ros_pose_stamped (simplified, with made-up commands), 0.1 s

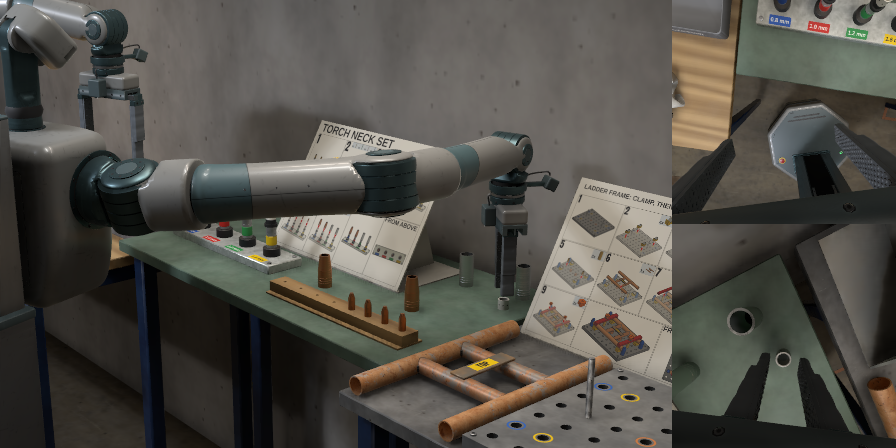R 568 -699 47, 0 0 -100, -78 -62 0, 36. L 384 119 241, 0 0 -100, 0 -100 0, 128. Base. Camera -1234 -1517 757, 80 53 -29, 55 -83 -1
right_pose: {position: {x: 0.5682, y: -0.6994, z: 0.0466}, orientation: {x: 0.901, y: -0.434, z: 0.002, w: 0.001}}
right_gripper: {position: 0.0362}
left_pose: {position: {x: 0.3837, y: 0.1190, z: 0.2411}, orientation: {x: -1.000, y: -0.001, z: 0.001, w: 0.001}}
left_gripper: {position: 0.1280}
base: {forward: 0.0000, left: 0.0000, turn_left: 0.000}

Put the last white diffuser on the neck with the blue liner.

right_pose: {position: {x: 0.5686, y: -0.6995, z: 0.0350}, orientation: {x: 0.901, y: -0.434, z: 0.002, w: 0.001}}
left_pose: {position: {x: 0.3836, y: 0.1190, z: 0.2411}, orientation: {x: -1.000, y: -0.001, z: 0.001, w: 0.001}}
